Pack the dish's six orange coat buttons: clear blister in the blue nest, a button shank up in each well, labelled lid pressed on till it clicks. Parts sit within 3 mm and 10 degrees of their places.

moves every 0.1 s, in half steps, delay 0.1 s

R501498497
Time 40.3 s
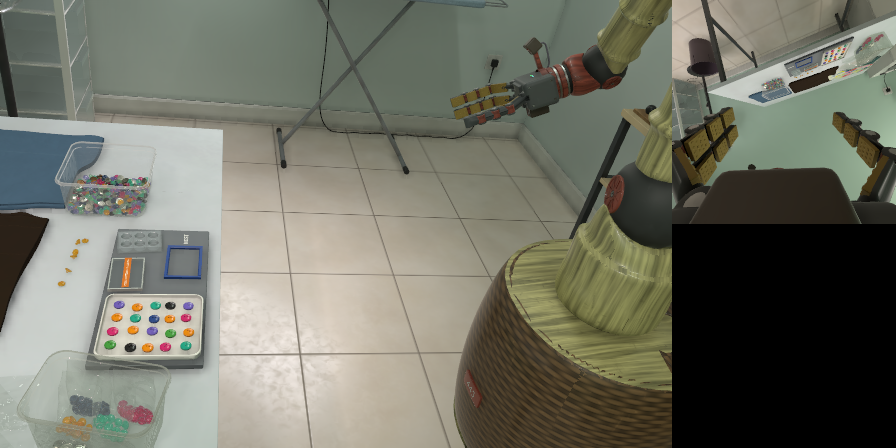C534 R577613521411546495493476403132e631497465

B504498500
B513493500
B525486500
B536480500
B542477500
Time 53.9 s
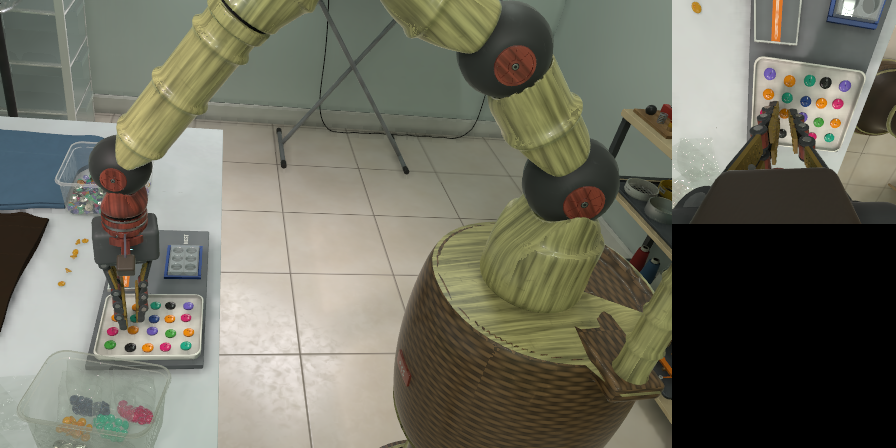C534 R442679435500600501595500531013e511529435

R503514501498500501487
hold
hold
hold
hold
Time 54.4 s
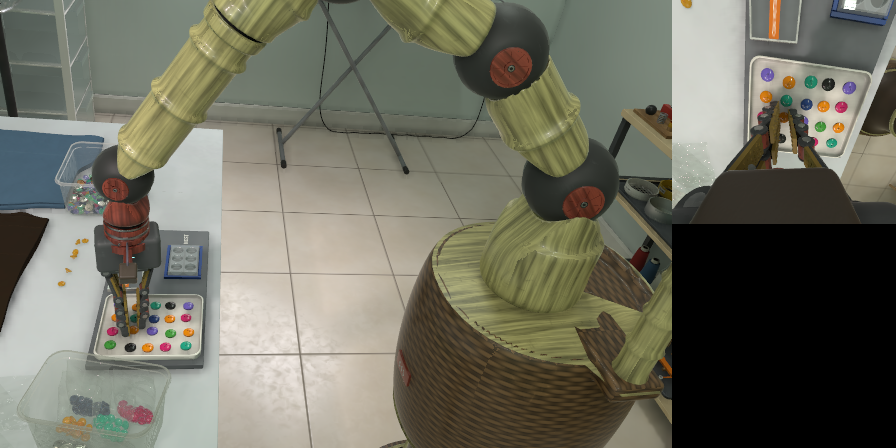C534 R442683435500600500595500531010e509532435

hold
hold
hold
R500496500
R500484500
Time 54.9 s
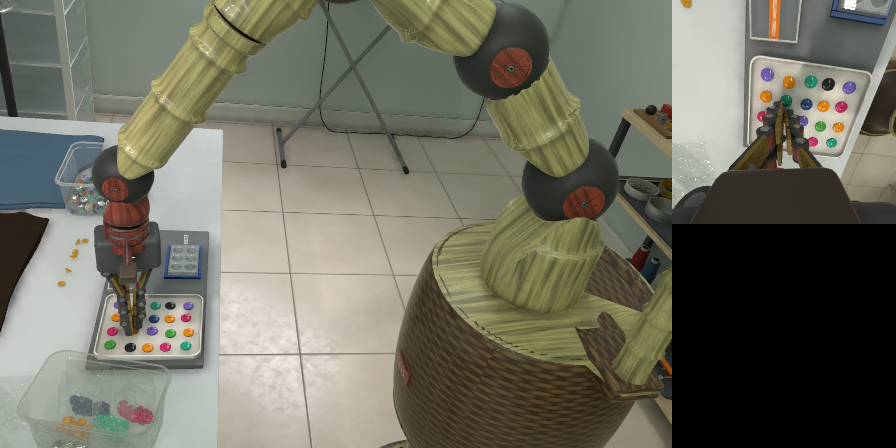C534 R442683435500600500595500531002e509532435

R503472505
R513466527500504500500
R524470554500508500500
R533480586500512500500
R539488606500516500500
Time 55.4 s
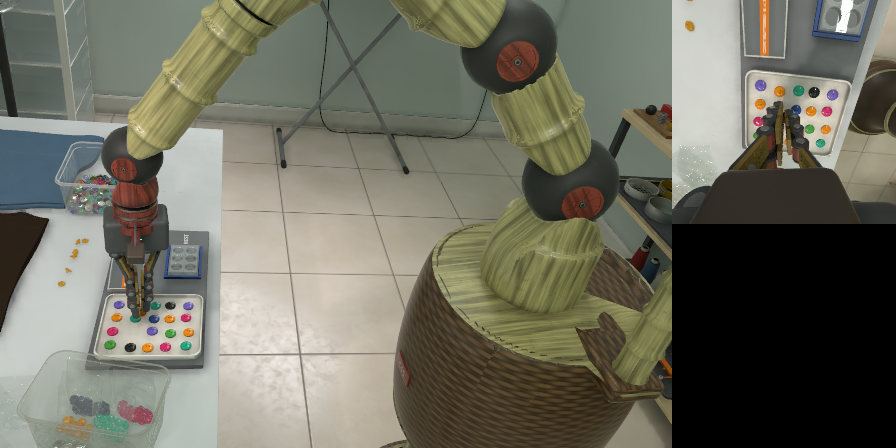C534 R445677442499600500596500527001e512527438

R544494617501518497500
R546498616502518499500
R543504604502516499500
R537506588502512499500
R525508563502508499500
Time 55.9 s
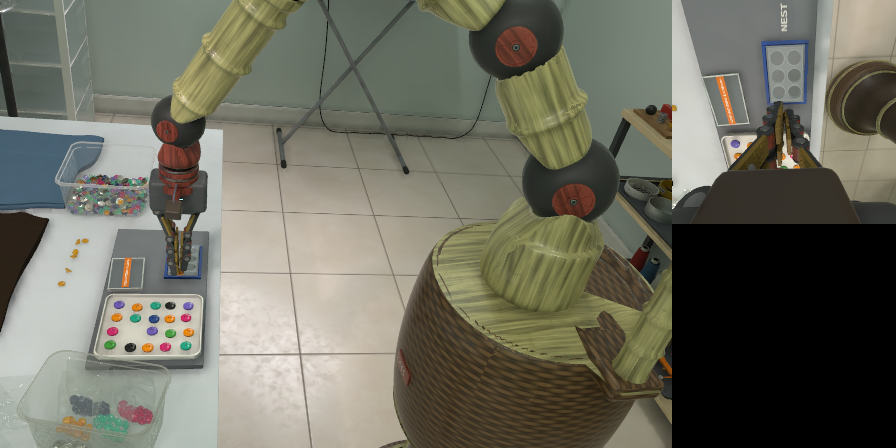C534 R455677471500600499599500513001e517524454

R515510538503506501500
R508508516
hold
hold
hold
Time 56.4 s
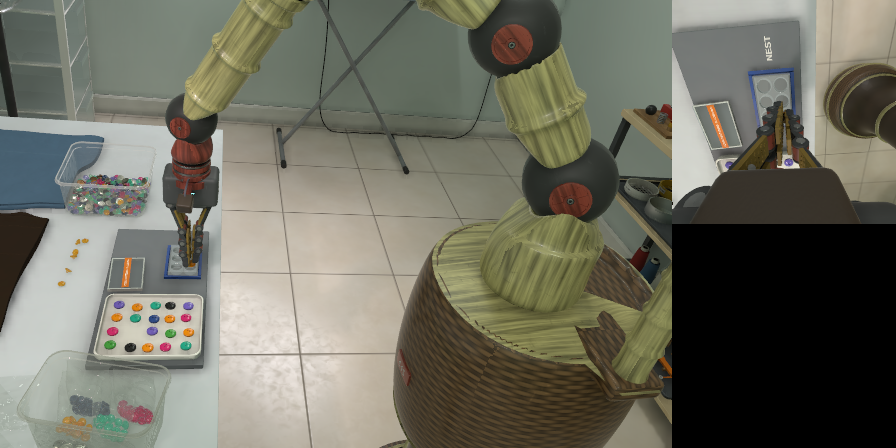C534 R458679478500600501600500510001e518526460

hold
hold
hold
R501496497
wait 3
R503500498
R503506498
R503508498
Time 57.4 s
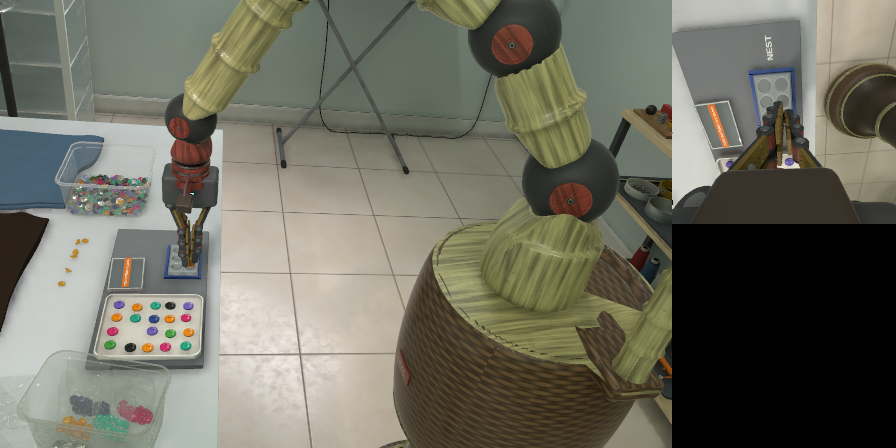C534 R458679478500600501600500510001e518526460

R502508499500500500514
R502504499500500500503
R503498498
R502484499
R501474494500500500507
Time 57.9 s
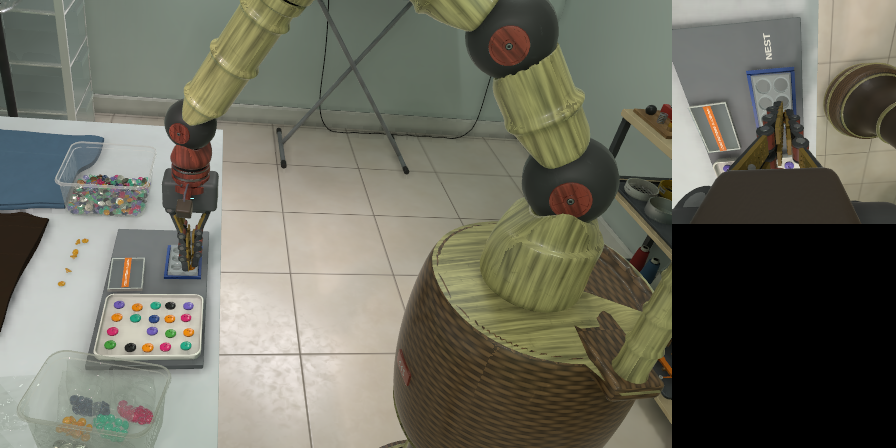C534 R458682478500600500600500510001e517527460

R497470466500504500500
R493474432500506500500
R488480395500510500500
R484488374500512500500
R483494362500514500500
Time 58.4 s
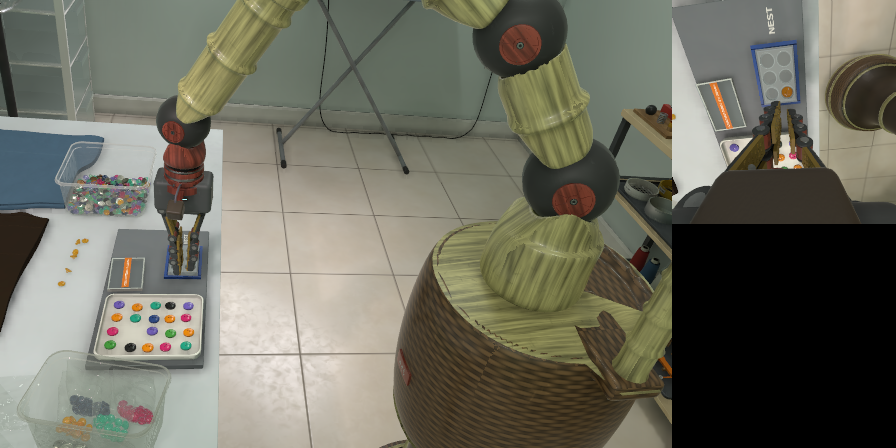C534 R456676466500600501600500506011e518523452

R484498364500514500500
R486502375498512501500
R486506389498510501500
R490510420498508501500
R496514450
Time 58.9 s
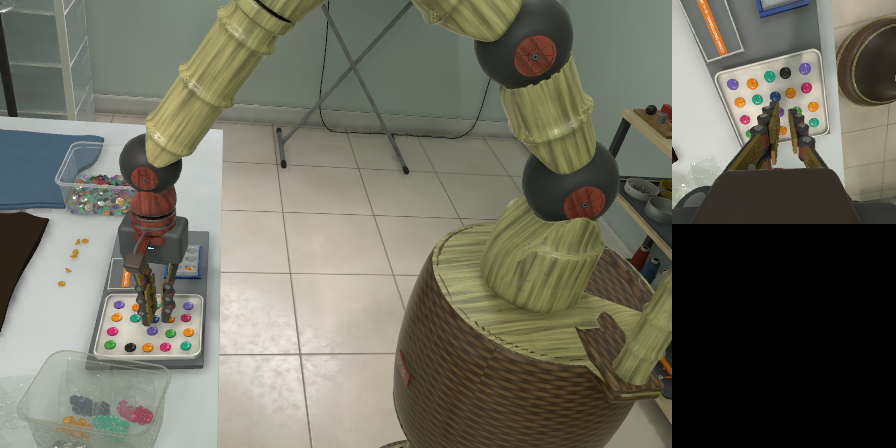C534 R452677433500600502600500495013e516524434

R498508479
hold
R501496502
hold
hold
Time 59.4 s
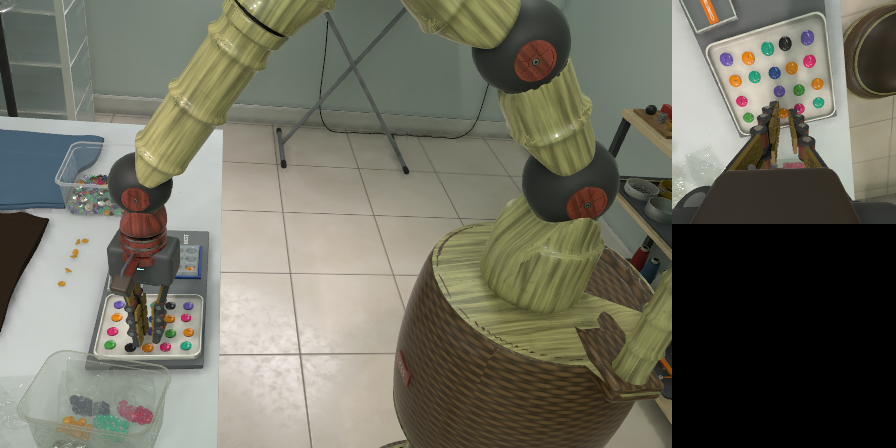C534 R451679426500600501600500493013e515526430

hold
R501498502
R499498503
hold
R501496502
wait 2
R503506501
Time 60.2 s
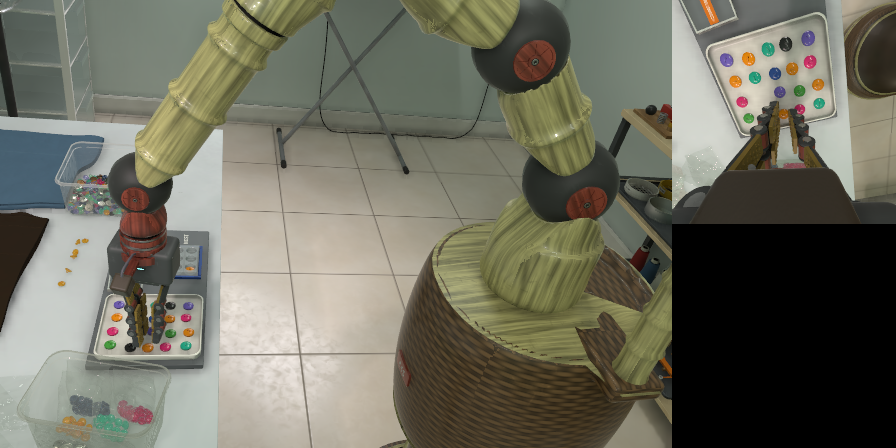C534 R451679426500600501600500493013e515526430

R501514502
R501516502
R501510502500502500487
R503504501
R503498501498500501500
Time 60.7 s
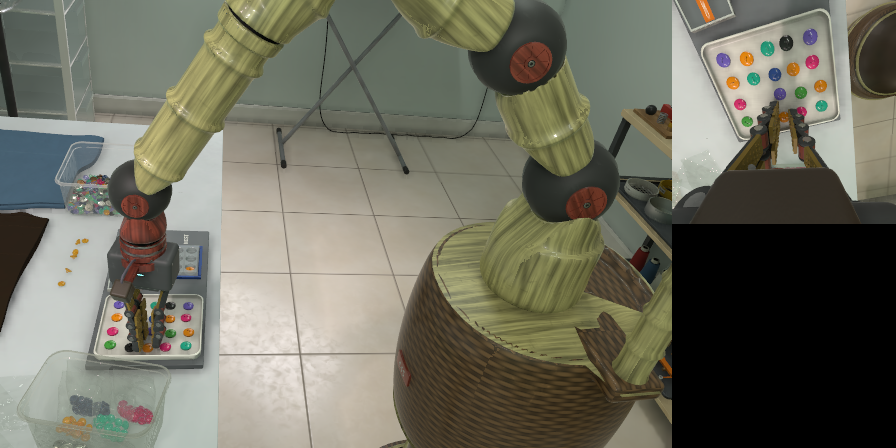C534 R451682426500600501600500492013e513528430

hold
hold
hold
hold
hold
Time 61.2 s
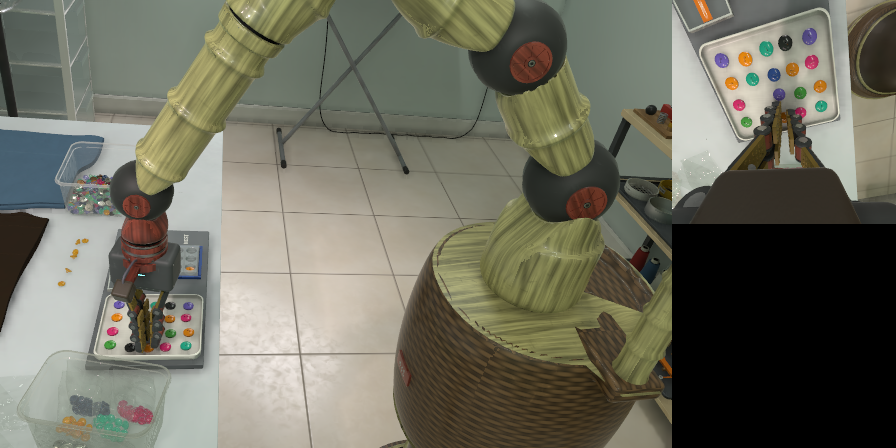C534 R451682426500600500600500492006e513528430

hold
R503486501
R502474506
R502466532500496500500
R503470565500492500500
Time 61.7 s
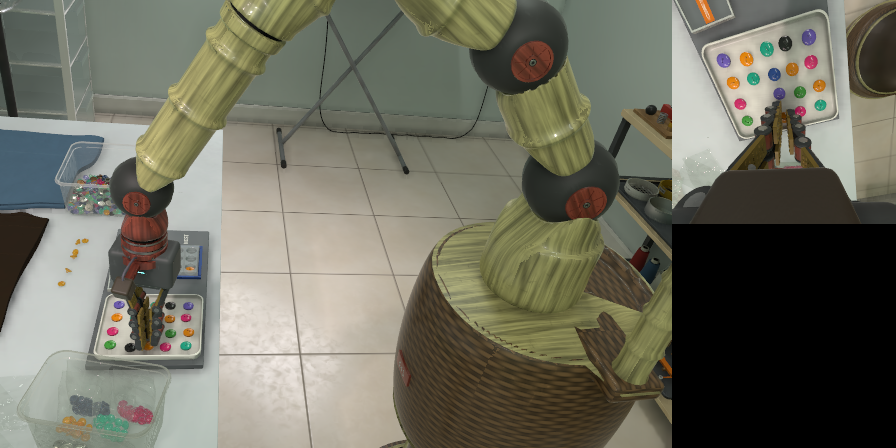C534 R451680427500600500600500492006e514527430

R503478602500490500500
R504488625500488500500
R504496636502488499500
R504498636502488499500
R505502624502488499500
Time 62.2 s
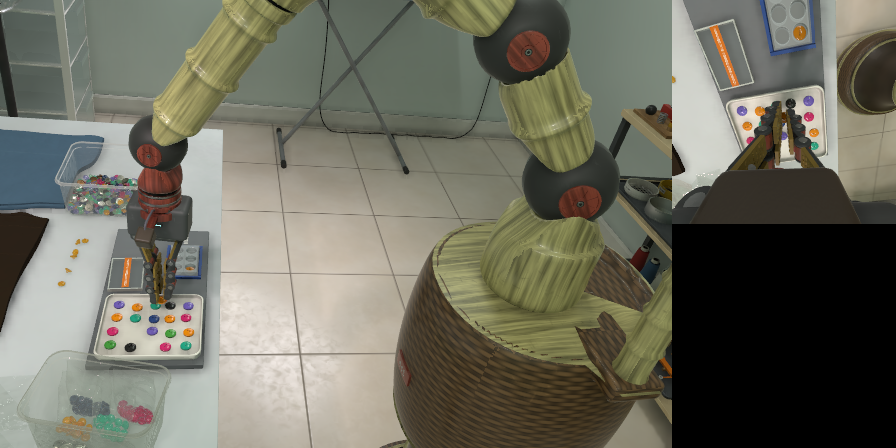C534 R451676452500600500600500501006e516524445

R506508607503488501500
R503512577503492501500
R503510548503494501500
R502506521
R502500506
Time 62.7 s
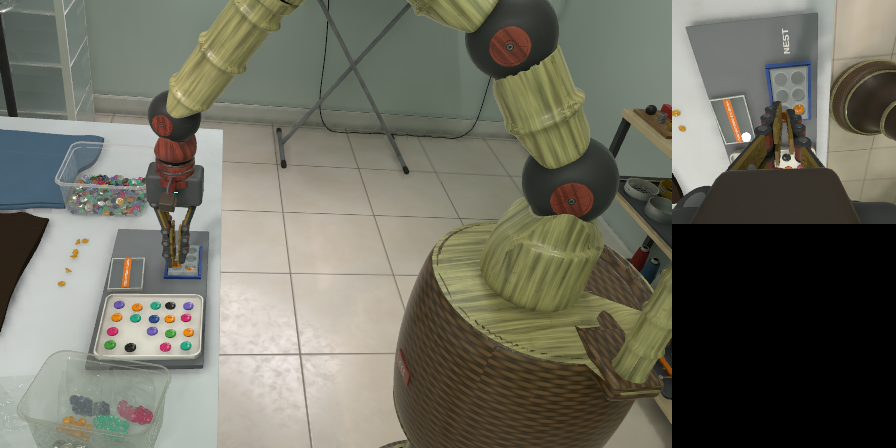C534 R452679476500600500600500509006e516528459

hold
hold
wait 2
R502496496
hold
hold
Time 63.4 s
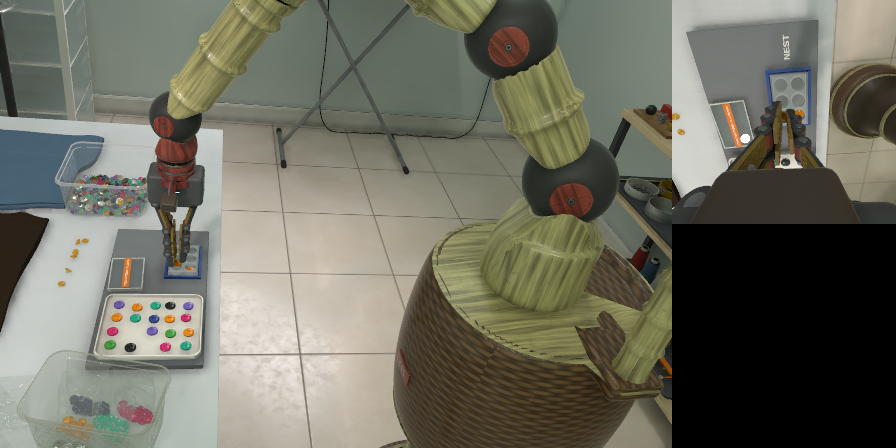C534 R452679477500600500600500510006e516528459

hold
R502502499
R502506499
R502510499
R502506499500500500514
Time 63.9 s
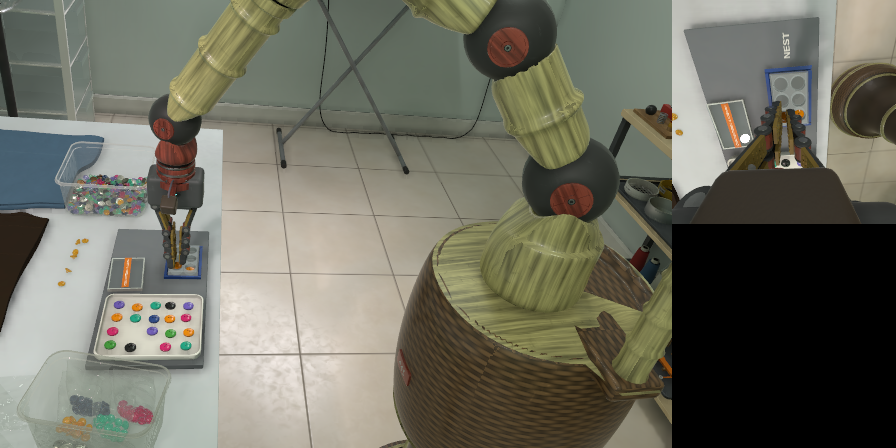C534 R452680477500600500600500510006e515529459

R504502499500500500507
Re482502502
hold
R502496499
R501488497
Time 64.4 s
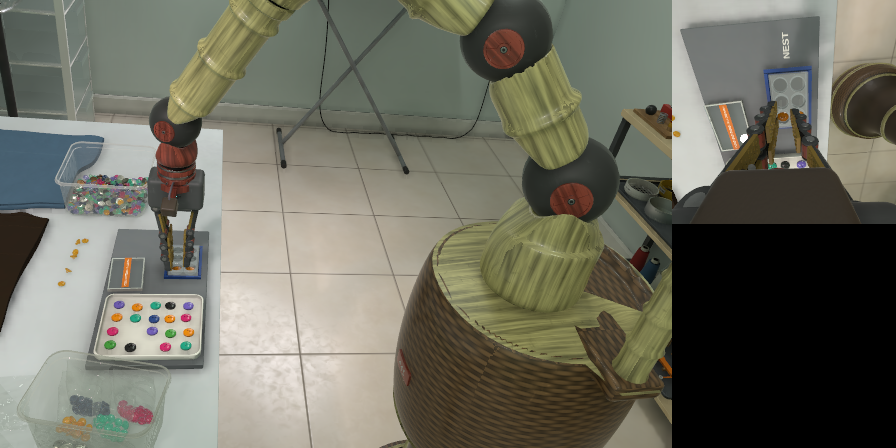C534 R452681477500600500599500510020e515529459

R501478494
R504470471500496500500
R510470438500490500500
R513478405500486500500
R513488386500484500500
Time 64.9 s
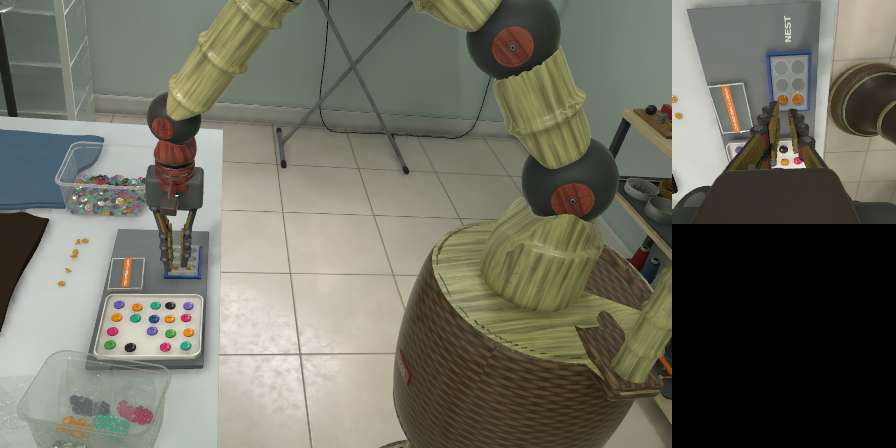C534 R453676469500600500599500514013e517526455

R513500386500484500500
R511506401500484500500
R510512428
R507512457498494501500
R504508481
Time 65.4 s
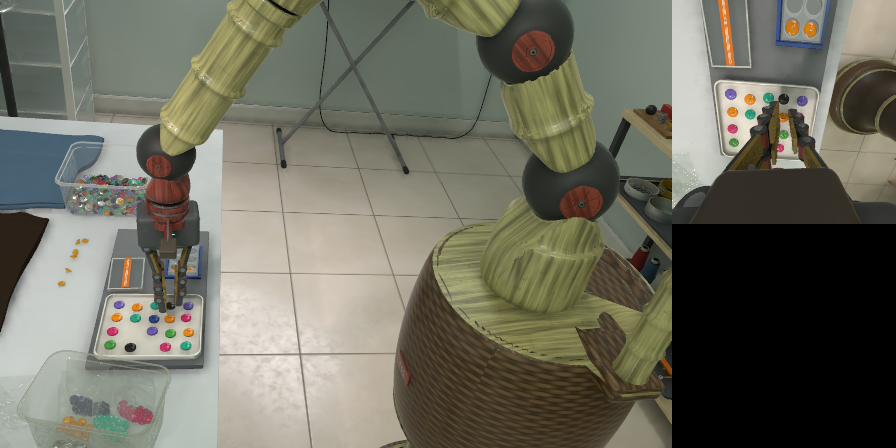C534 R455678445500600501597499526013e517523441

hold
Re481504501
hold
hold
R503498501
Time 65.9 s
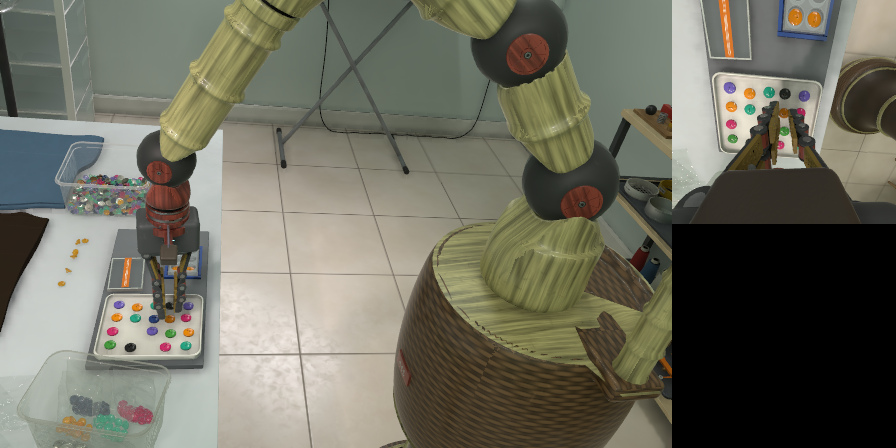C534 R455679443500600501596500527013e516523440

hold
hold
hold
R501498502
hold
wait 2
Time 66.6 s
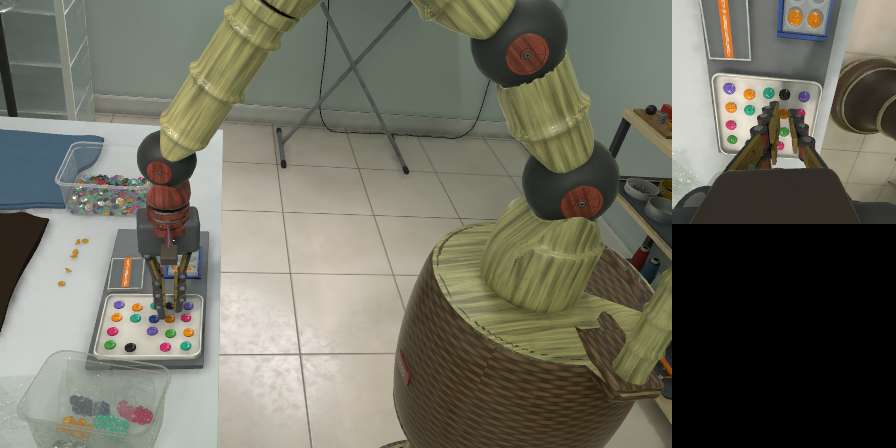C534 R455679444500600500596500527013e516524440

R502506499
R502514499
R502516499
R500508500500500500500
R502502499
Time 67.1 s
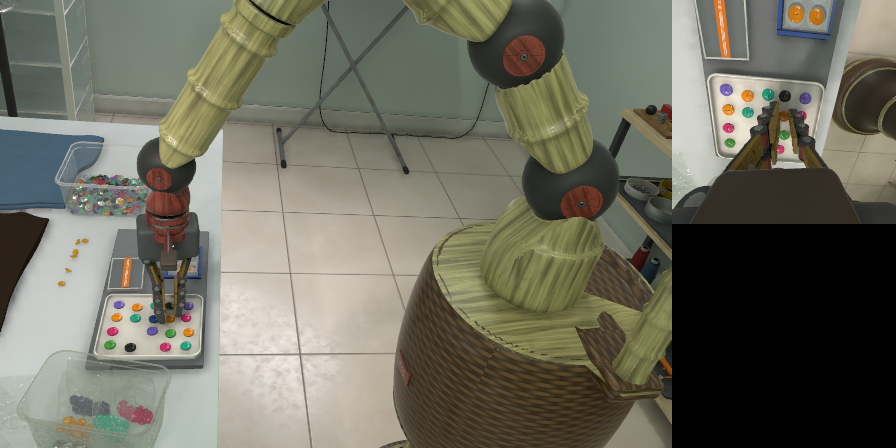C534 R455682444500600500596500527013e515525440

hold
R503498501500500500487
hold
hold
hold
hold
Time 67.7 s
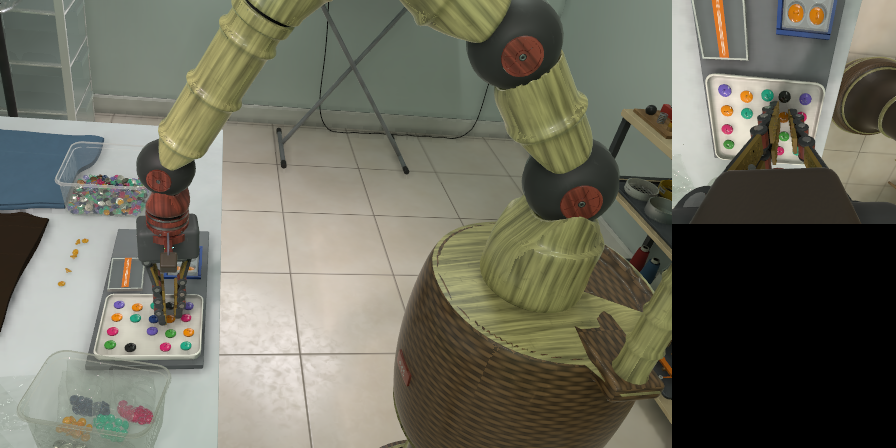C534 R455683444500600500596500527011e514526440

R502496499
hold
hold
R502494499
R503484501
R502474503500498500500
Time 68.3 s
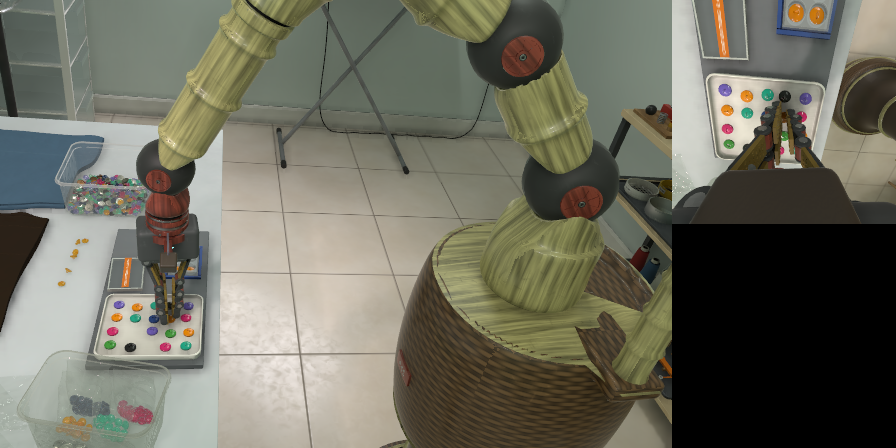C534 R455682443500600500596500527006e514526440

R502468525500494500500
R503470551500490500500
R504478582500484500500
R505488602500482500500
R505496612500480500500
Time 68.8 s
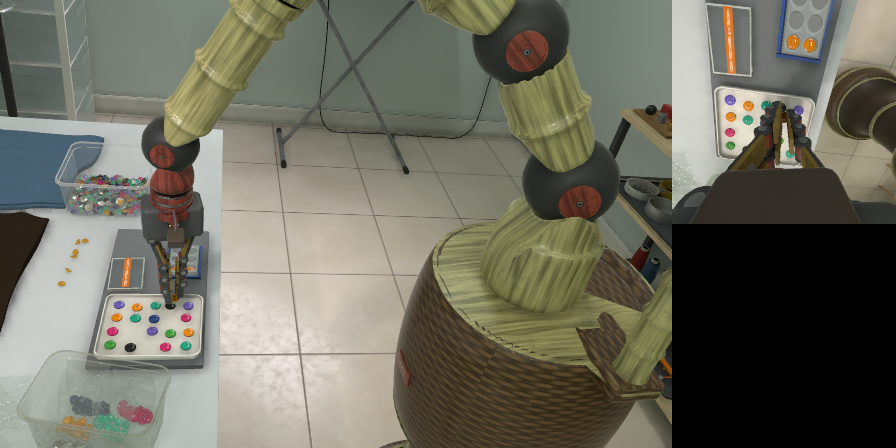C534 R456676453500600500594500533006e517522445

R505500612502480499500
R506504599502480499500
R504506582503484501500
R503508555503490501500
R503510534503494501500
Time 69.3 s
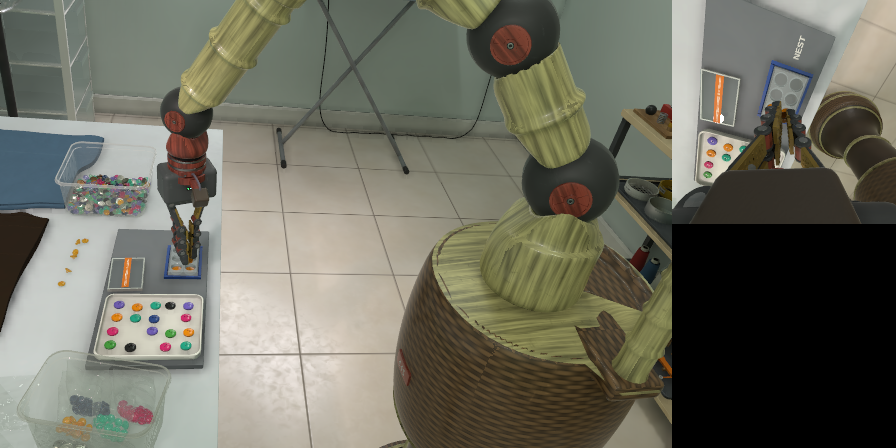C534 R456677479500600499588500548006e518525460

R502506513
hold
R502496499
hold
hold
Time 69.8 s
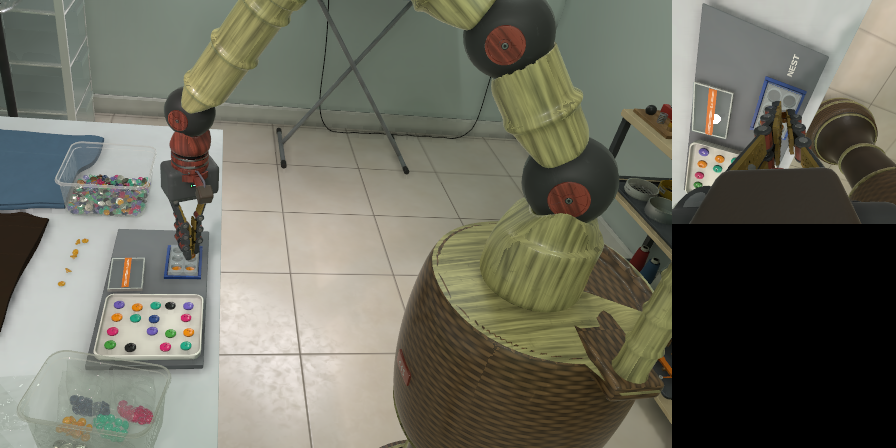C534 R457679484500600501586499551006e518527463

R503500498
R502504496
R502508496
R503508498500500500514
R504504499500500500505
hold
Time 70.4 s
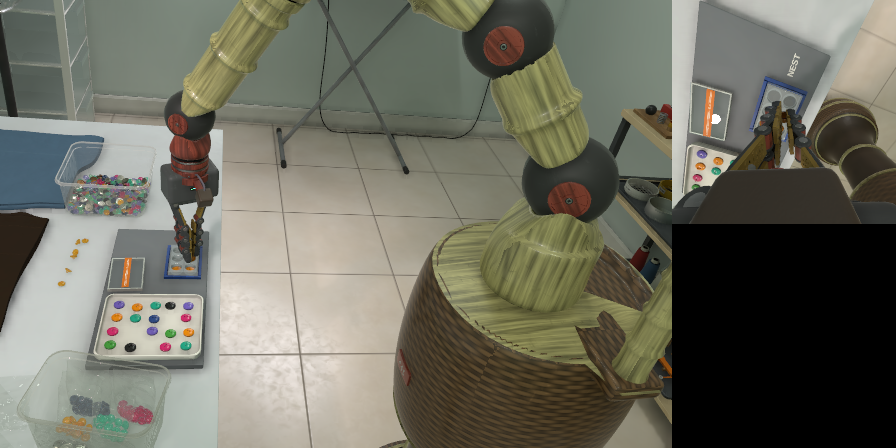C534 R457681484500600500586499551006e517528463

hold
hold
hold
R502494499
R502486499
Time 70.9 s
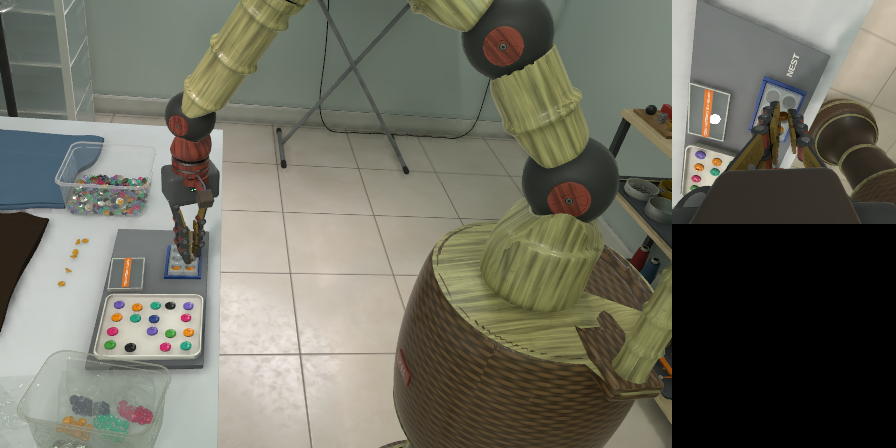C534 R457681484500600500586499551011e517528463

R503476493500498500500
R507470467500494500500
R511472437500490500500
R515480404500484500500
R519488384500482500500
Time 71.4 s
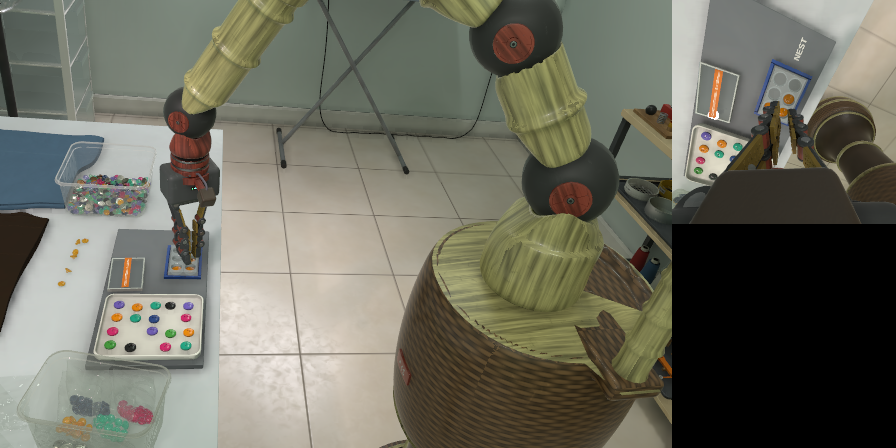C534 R458676475500600501584499555011e519524459

R521494373500480500500
R521498373500480500500
R521504383497482499500
R517508400497484499500
R513510429497488499500
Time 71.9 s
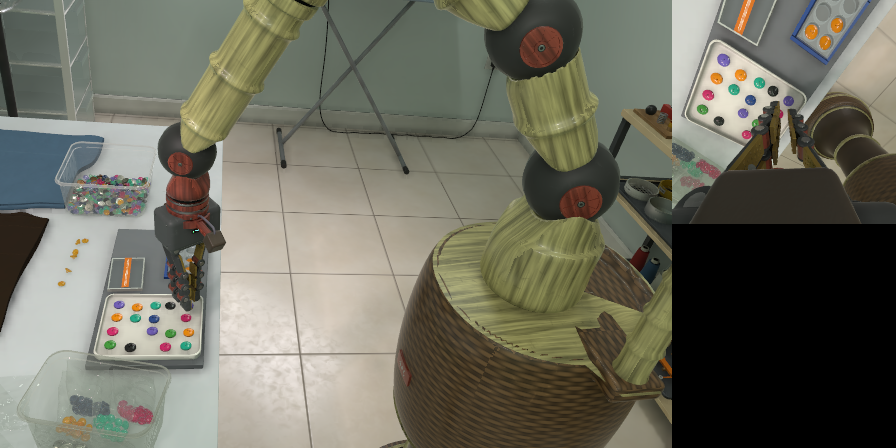C534 R463677445500600501573499568011e520520442

R509512456
R504508481498498501500
hold
R503496501
hold
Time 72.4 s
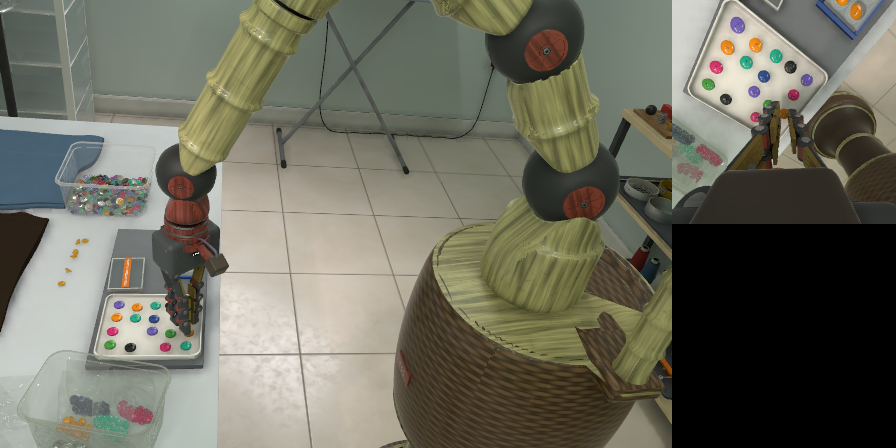C534 R464679436500600501570499571011e520521436

R503498501
R501506502
R501514502
R503516501
R502510499
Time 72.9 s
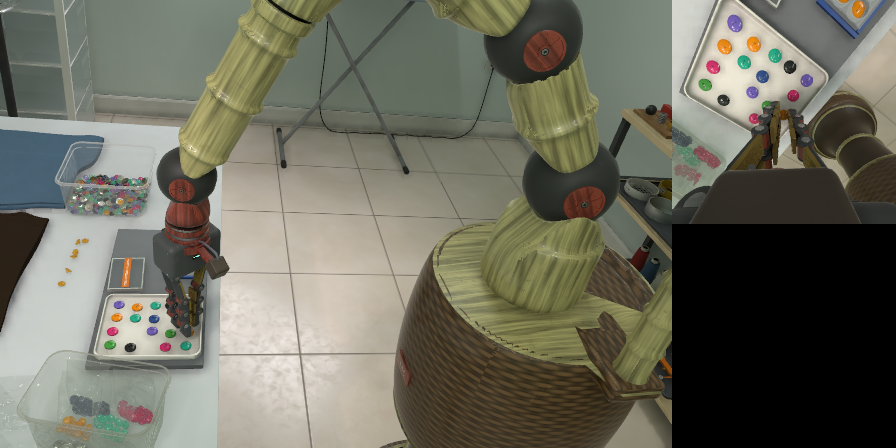C534 R464681436500600501570499571011e519522436

R500502500
hold
R501496502500500500489
hold
hold
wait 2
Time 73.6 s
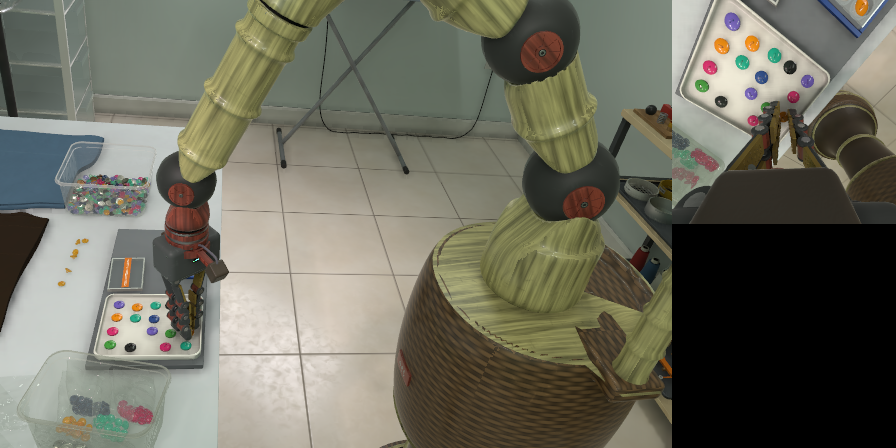C534 R464682437500600501570499571010e518523436

hold
R502498499
hold
R502496499
R503484501
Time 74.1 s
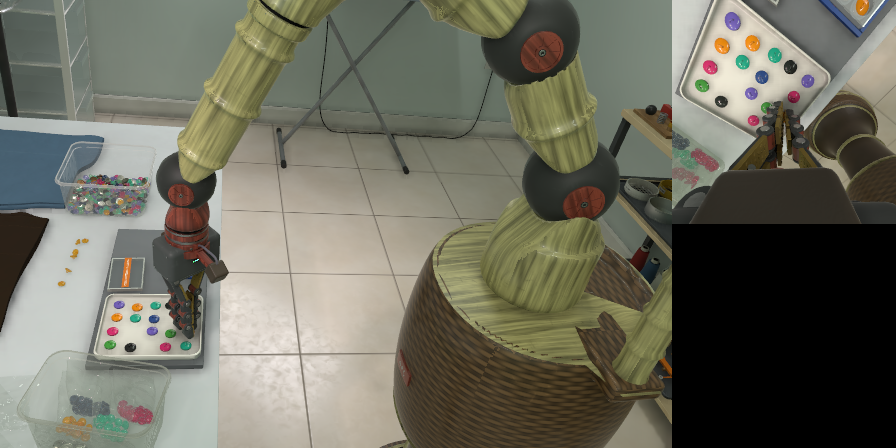C534 R464683436500600501570499571002e518523436

R501472504498498501500
R496468527498492501500
R495474554500486500500
R489482584500480500500
R482486603500476500500
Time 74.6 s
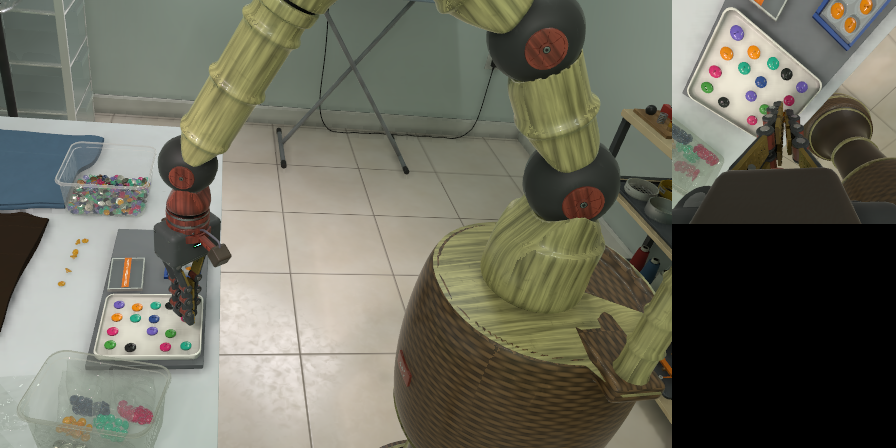C534 R463678441500600500566500575001e520520439

R482492613502474499500
R483496615503474501500
R483500615503472501500
R482500613503472501500
R485504601503476501500
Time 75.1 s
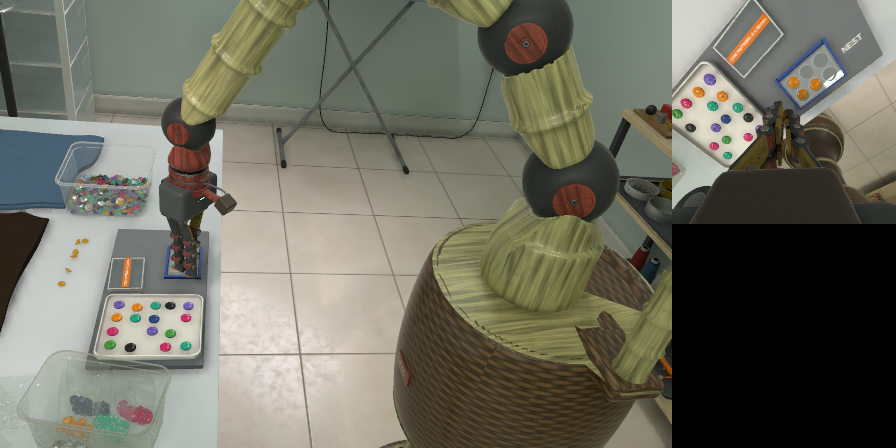C534 R458676469500600499548501588001e520523455

R488506583503480501500
R492510556503486501500
R494508535503492501500
R500506514
hold
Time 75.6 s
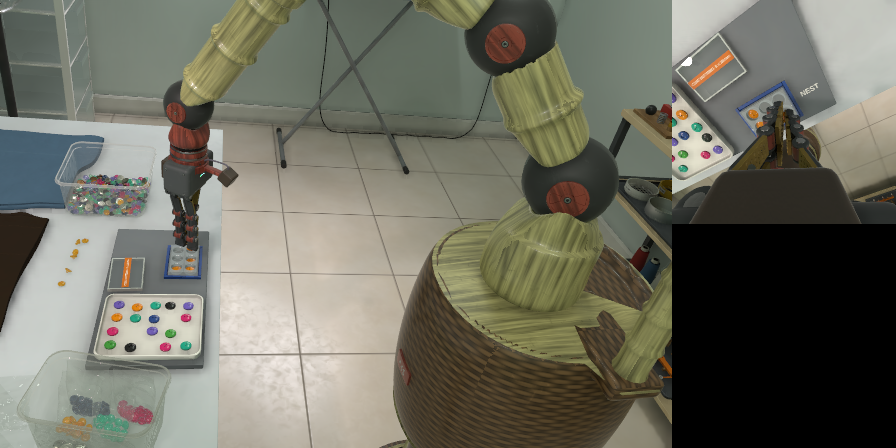C534 R455679489500600500533500594001e518528465

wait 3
R502496499
hold
R501494497
hold
hold
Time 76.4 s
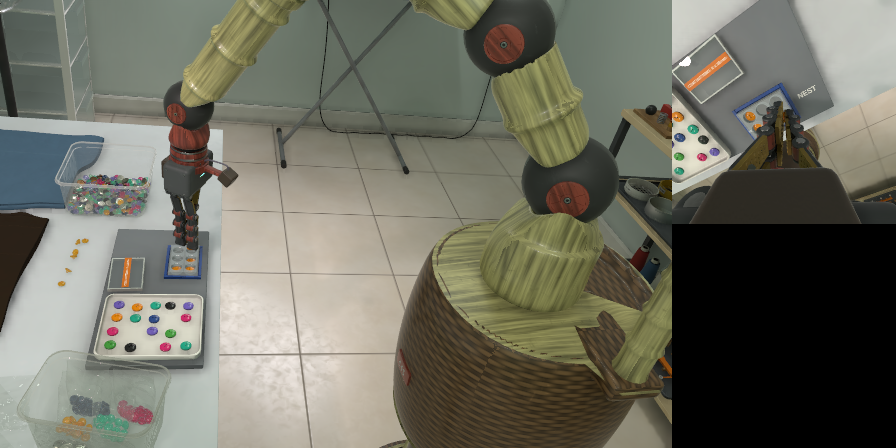C534 R455679489500600501533499594001e518528466

Re486502507
hold
R504502499
R504506499
R504508499
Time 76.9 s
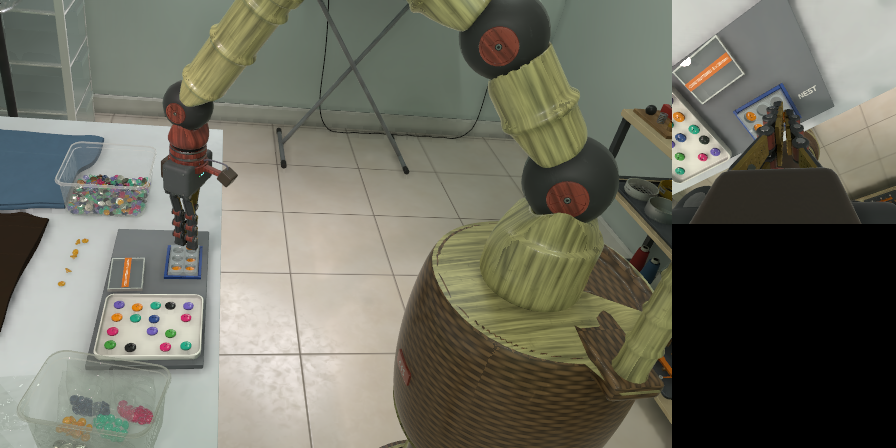C534 R455679489500600501533499594001e517528466

R504508499
R503506498498500501514
R502502499498500501503
R502492499500500500500
R502480499
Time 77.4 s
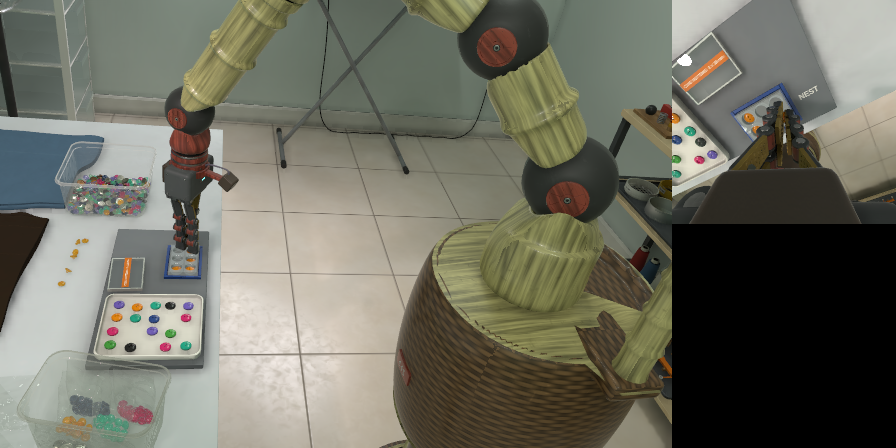C534 R455682489500600500533500594001e516530467

R497472485500496500506
R488472460500488500500
R476476427500478500500
R464482402500470500500
R459490388500466500500
